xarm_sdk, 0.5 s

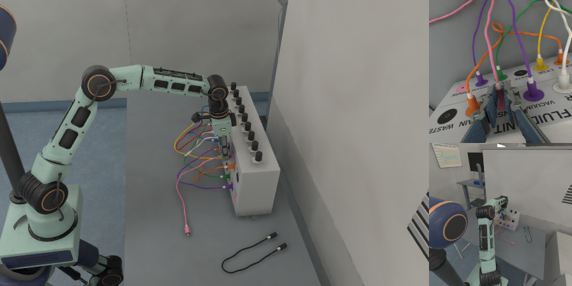R 612 155 1030, 17 0 -99, 2 100 0, 13. Base. Camera 336 -885 1972, 17 75 -64, 98 -18 5
arm.set_servo_cartesian([611.8, 154.7, 1030.2, 179.8, 9.5, 178.9])
arm.set_gripper_position(82)
base.move(0.0, 0.0, 0.0)

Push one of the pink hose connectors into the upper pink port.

arm.set_servo_cartesian([639.3, 153.5, 1031.9, 179.8, 13.0, 178.9])
arm.set_gripper_position(47)
base.move(-0.3, 0.0, 0.0)
